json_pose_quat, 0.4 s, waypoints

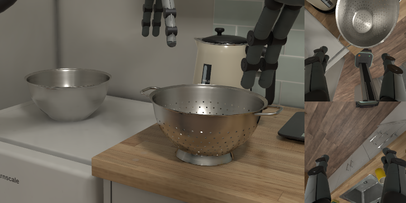R 658 -238 1162, 0 0 -100, 0 100 0, 126, tips 0 -75 146, 12 74 147, -12 74 147. L 657 238 1161, 0 0 -100, 0 -100 0, 126, tips 0 75 145, 12 -74 147, -12 -74 147. Camera 401 -628 1271, 26 93 -27, 96 -26 2
{"right": {"position": [0.658, -0.238, 1.162], "rotation": [0.000, 0.000, -1.000, 0.000], "gripper": 0.126, "thumb": [0.000, -0.075, 0.146], "index": [0.012, 0.074, 0.147], "middle": [-0.012, 0.074, 0.147]}, "left": {"position": [0.657, 0.238, 1.161], "rotation": [0.000, 1.000, 0.000, 0.000], "gripper": 0.126, "thumb": [0.000, 0.075, 0.145], "index": [0.012, -0.074, 0.147], "middle": [-0.012, -0.074, 0.147]}}

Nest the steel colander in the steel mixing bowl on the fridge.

{"right": {"position": [0.657, -0.238, 1.162]}, "left": {"position": [0.659, 0.238, 1.155], "rotation": [-0.006, 0.999, -0.030, 0.020], "gripper": 0.111, "thumb": [0.000, 0.063, 0.145], "index": [0.012, -0.062, 0.147], "middle": [-0.012, -0.062, 0.147]}}
